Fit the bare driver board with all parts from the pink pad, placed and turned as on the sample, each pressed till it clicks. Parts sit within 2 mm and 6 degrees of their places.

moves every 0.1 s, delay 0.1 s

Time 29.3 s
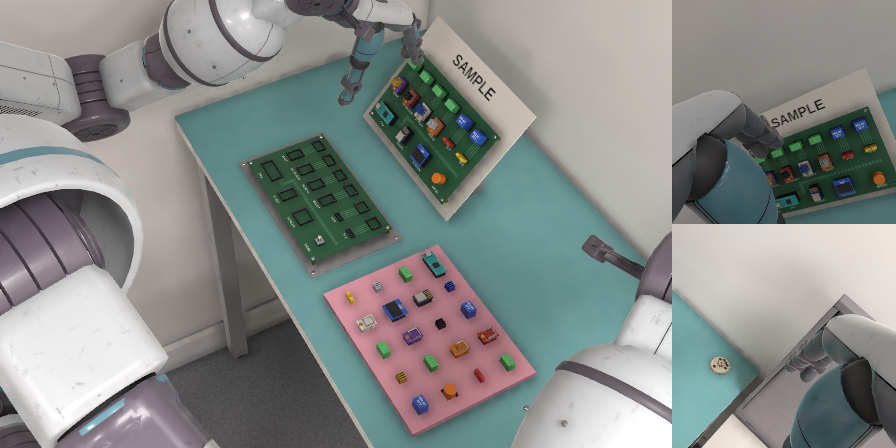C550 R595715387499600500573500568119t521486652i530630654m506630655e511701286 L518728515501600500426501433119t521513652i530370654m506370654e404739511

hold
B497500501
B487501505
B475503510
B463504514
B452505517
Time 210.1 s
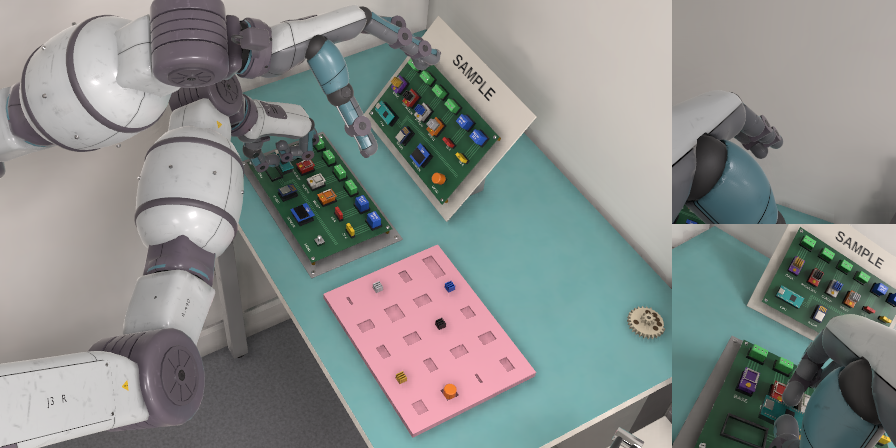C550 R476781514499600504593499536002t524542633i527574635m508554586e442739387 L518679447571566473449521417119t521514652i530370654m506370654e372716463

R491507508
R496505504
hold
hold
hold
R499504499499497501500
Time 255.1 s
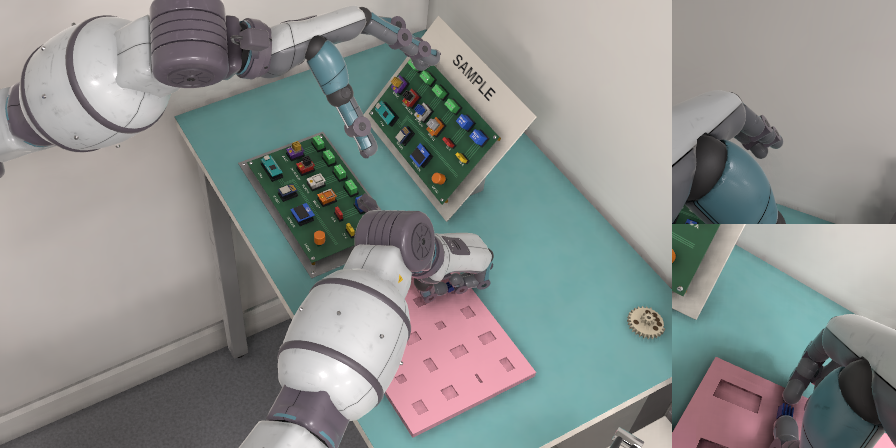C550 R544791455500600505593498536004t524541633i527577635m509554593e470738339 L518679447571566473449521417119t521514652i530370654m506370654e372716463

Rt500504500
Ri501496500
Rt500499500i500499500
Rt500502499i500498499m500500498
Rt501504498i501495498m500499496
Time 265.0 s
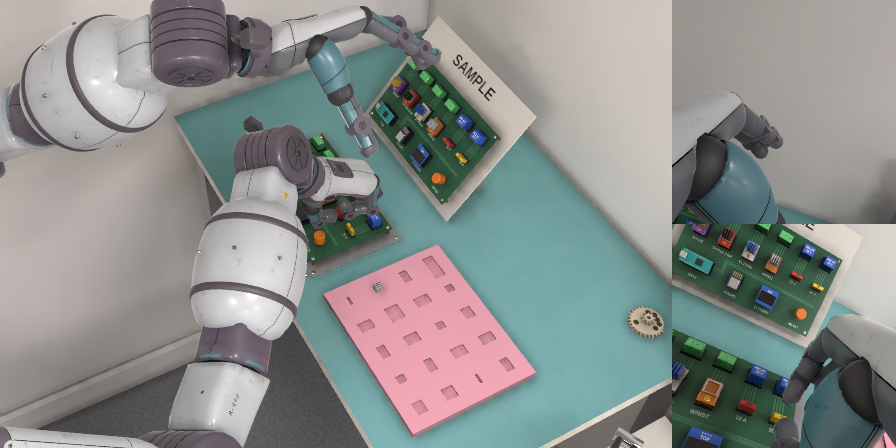C550 R503779480497600507593500536006t524539633i526577636m509555593e457744357 L518679447571566473449521417119t521514652i530370654m506370654e372716463

R522503458499500499500
R522505460
R518508466498500500500
R514509473e507498475
R509511483499500499500
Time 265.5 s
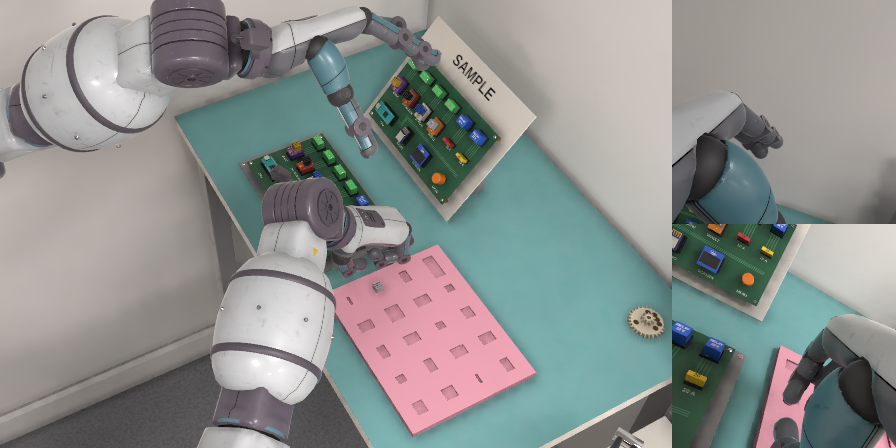C550 R514781459499600505593499536006t524539633i526577636m509555593e462746337 L518679447571566473449521417119t521514652i530370654m506370654e372716463

R506514489
R502510495500500500500
hold
hold
hold
hold
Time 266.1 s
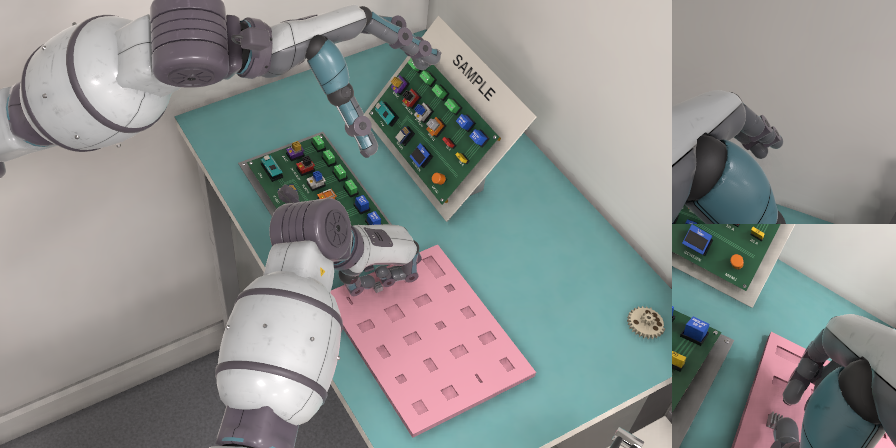C550 R516785455500600505593499536006t524539633i526577636m509555593e462746332 L518679447571566473449521417119t521514652i530370654m506370654e372716463

hold
R501509501
R501516501
R500514501
R500507500
R500503500
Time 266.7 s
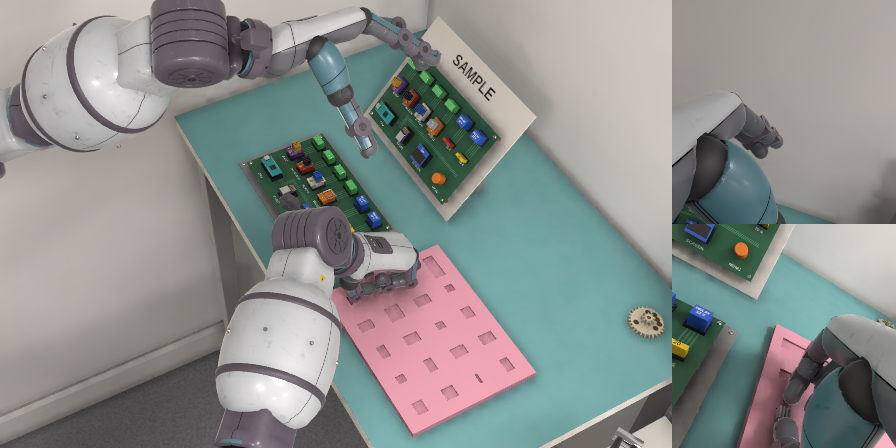C550 R517790455499600505593499536006t524539633i526577636m509555593e461747332 L518679447571566473449521417119t521514652i530370654m506370654e372716463

hold
hold
Rt500501500i500499500
Rt500505500i500495500
hold
Ri500496501
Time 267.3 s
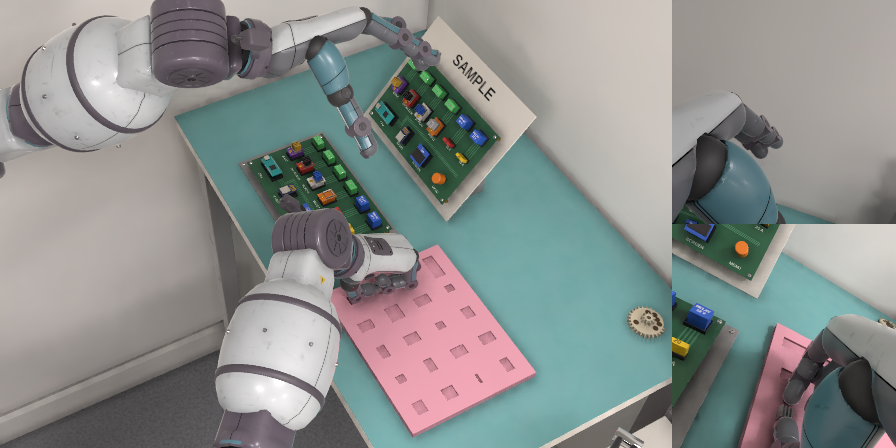C550 R517791455500600505593499536004t524541633i527575635m509555593e461747332 L518679447571566473449521417119t521514652i530370654m506370654e372716463

Rt500498500i500501500
Rt501501499i501498499m500500499
Rt501504498i501496498m500499496
Rt501505498i501494498
Rt501505498m500500496
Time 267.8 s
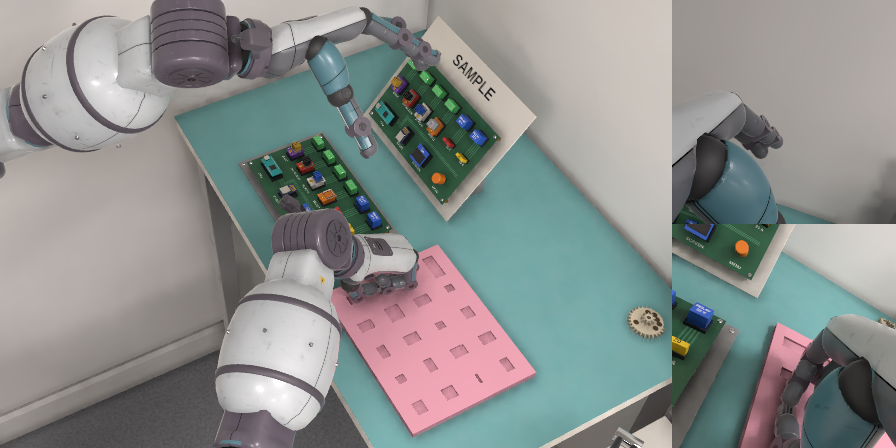C550 R517791455499600505593499536000t524543632i527572634m509554591e461747332 L518679447571566473449521417119t521514652i530370654m506370654e372716463

Rt501506498m500500496
Ri501495498m500500496
Rm500500496
Rm500500496
hold
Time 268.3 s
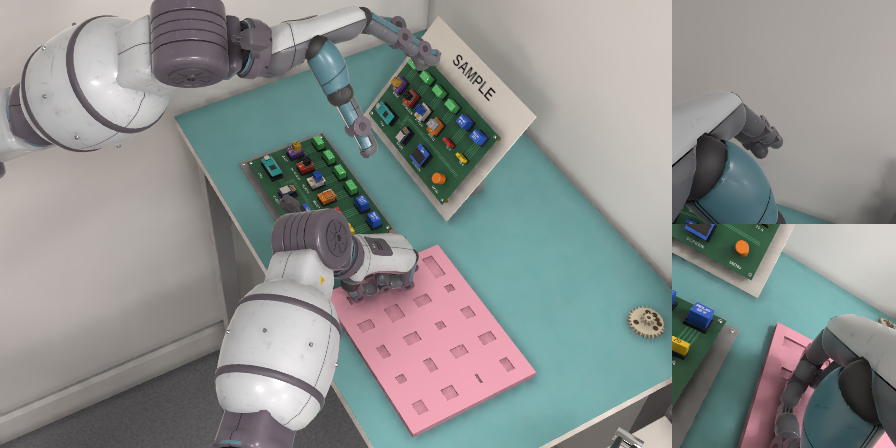C550 R517791455499600505593499536000t524544632i528571634m509554585e461747332 L518679447571566473449521417119t521514652i530370654m506370654e372716463

R500500500m500500496
R500498500
R500496500
R500495500t501506498m500502499
R500494500
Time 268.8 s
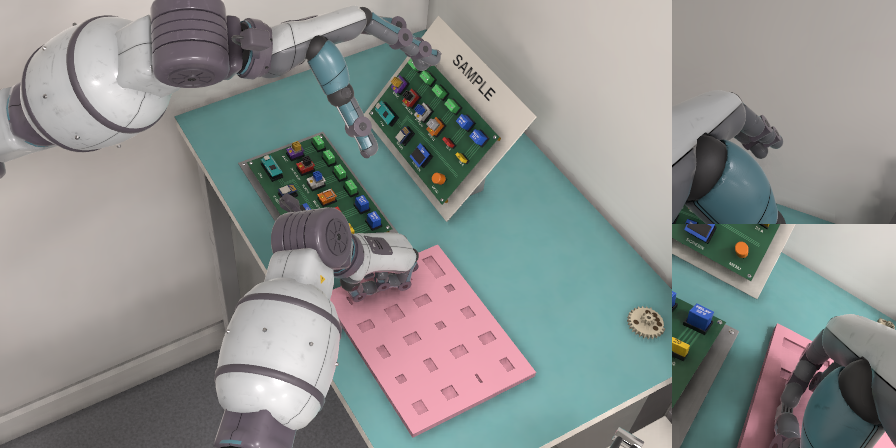C550 R517790455500600505593499536000t524544632i528571635m509554579e461747332 L518679447571566473449521417119t521514652i530370654m506370654e372716463

R500493501
R498488504
R496485509
R492485518
R489489526e500496525
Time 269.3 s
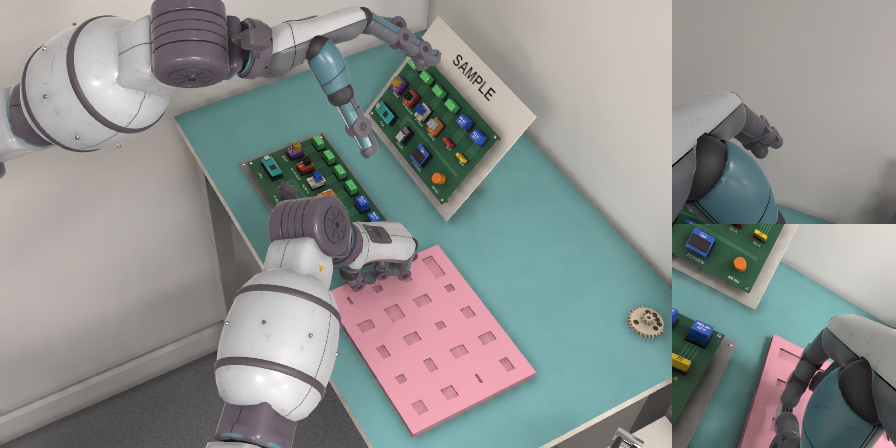C550 R516784457500600505593499536000t524544633i528571635m509556579e462746334 L518679447571566473449521417119t521514652i530370654m506370654e372716463

R485493535
R482494542
R480495545
R481495545
R481498544
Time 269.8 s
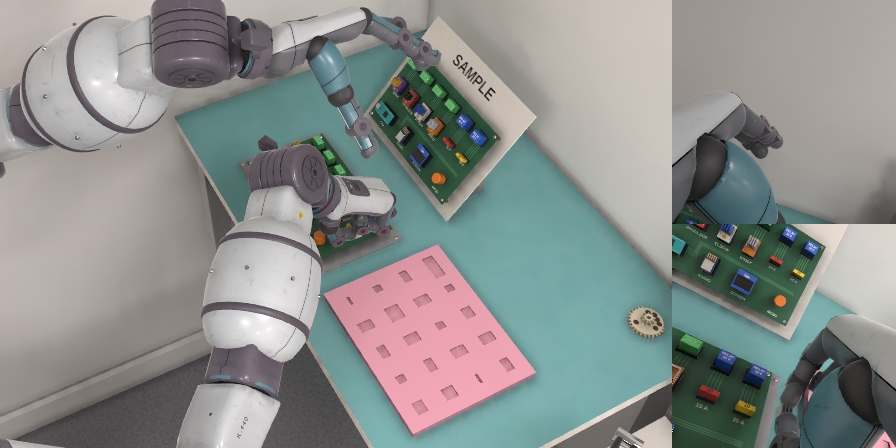C550 R507780476499600505593499536000t524544633i528571635m509556579e459744353 L518679447571566473449521417119t521514652i530370654m506370654e372716463

R482500542e490492538
R484502536e492492532
R488502528
R492503518
R495503511
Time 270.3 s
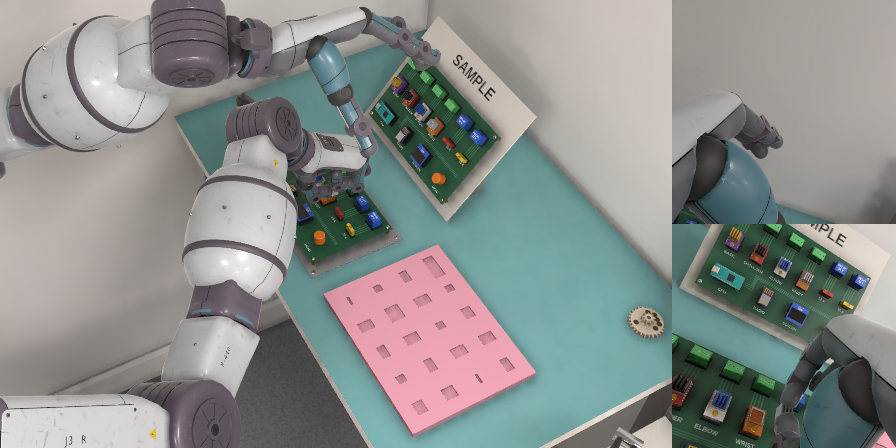C550 R498781497499600504593500536000t524544633i528571635m509556579e453740373 L518679447571566473449521417119t521514652i530370654m506370654e372716463

hold
R499502501
hold
hold
R499504499502501496500
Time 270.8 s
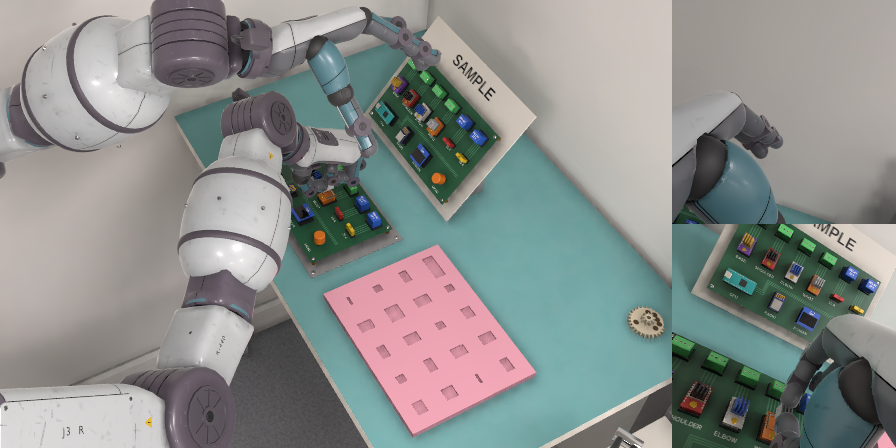C550 R497782500499600505593499536000t524544633i528571635m509556579e452740375 L518679447571566473449521417119t521514652i530370654m506370654e372716463

R498508499503501492500
R498509499502501494500
R500505500
R500504500
hold
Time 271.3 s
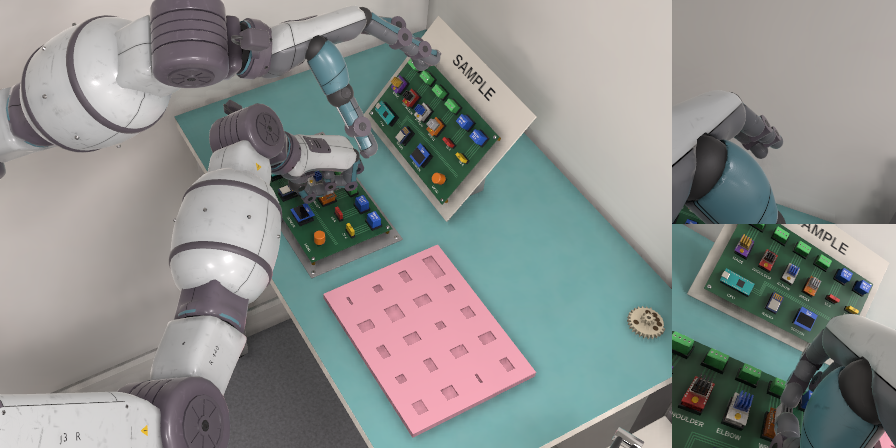C550 R497784500507599508593491534000t524544633i528571635m509556579e450742373 L518679447571566473449521417119t521514652i530370654m506370654e372716463

R500503500
R500503500
hold
hold
hold
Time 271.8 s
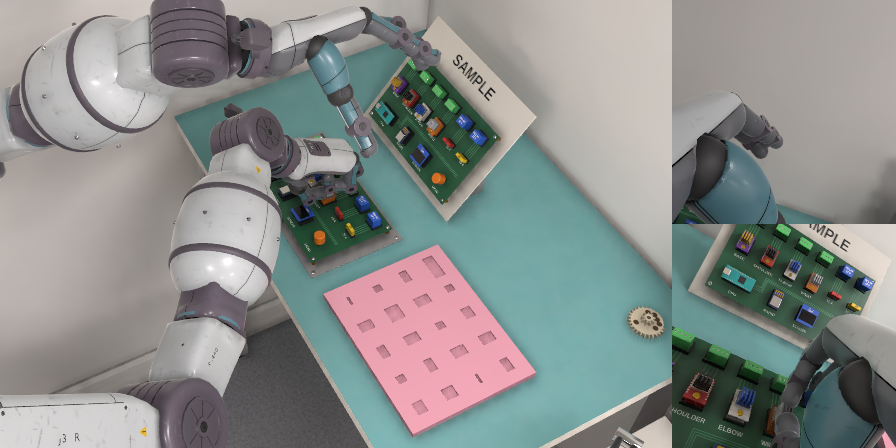C550 R497786500507599508593491534000t524544633i528571635m509556579e450742373 L518679447571566473449521417119t521514652i530370654m506370654e372716463

hold
R500501500
R500500500t501504498i500495498
Rt500501499i500498499
Rt500499500i501500500
Ri500501500
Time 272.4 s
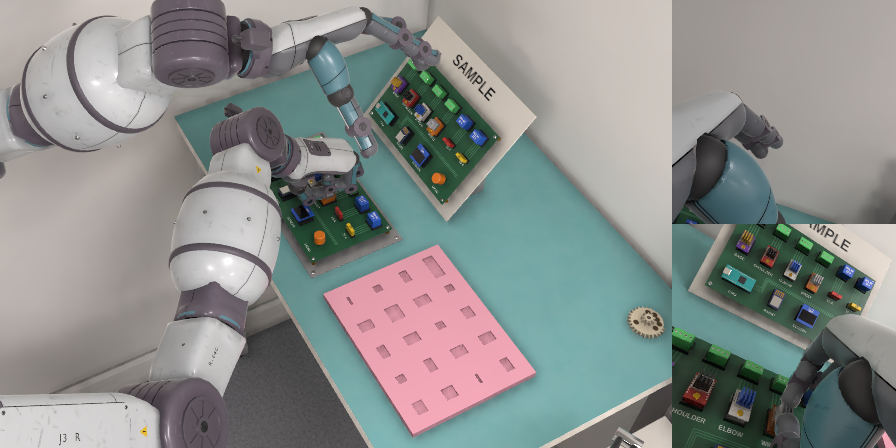C550 R497786500507599508593491535000t524543632i527572635m509556579e450742373 L518679447571566473449521417119t521514652i530370654m506370654e372716463

Rt500499500i500501500
Rt500499500i500501500
Rt500497500i500503500
hold
Rm500500501
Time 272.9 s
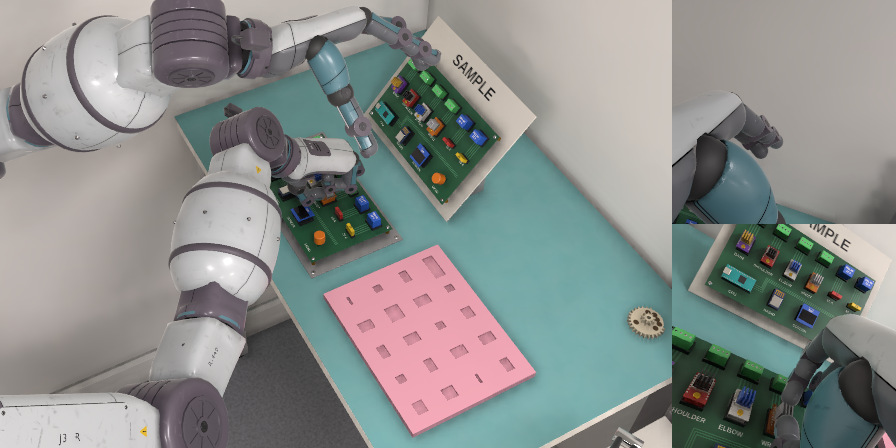C550 R497786500507599507593491535004t524541632i528575635m509556579e450742373 L518679447571566473449521417119t521514652i530370654m506370654e372716463

Ri499501500m500499506
R500499500i499501500m500500507
R500495500m500500507
R500492500m500500507
R497492498500499504500m500499506
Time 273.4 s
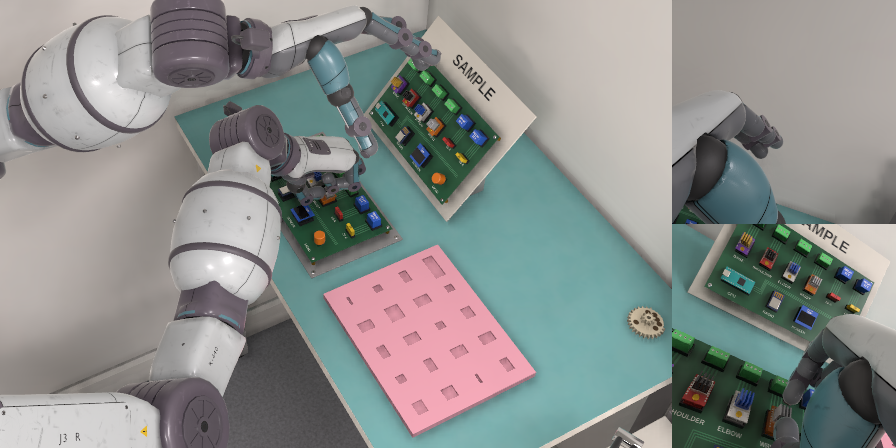C550 R497784500507599508593491535006t524539633i527576635m509556587e450742373 L518679447571566473449521417119t521514652i530370654m506370654e372716463

R493494496500499509500
R493497496500499509500t500500501m500499502
R494500498500499506500
R497503499500499503500
R499505500
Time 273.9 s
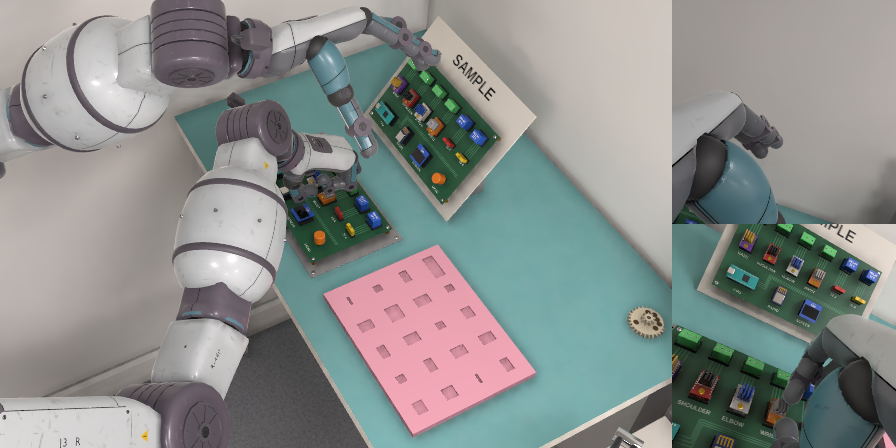C550 R494782498495600508593502536006t524539633i526577635m509554592e450742372 L518679447571566473449521417119t521514652i530370654m506370654e372716463

R500510500
R499515500
R499515499
R498514499i499502503
Ri499502505
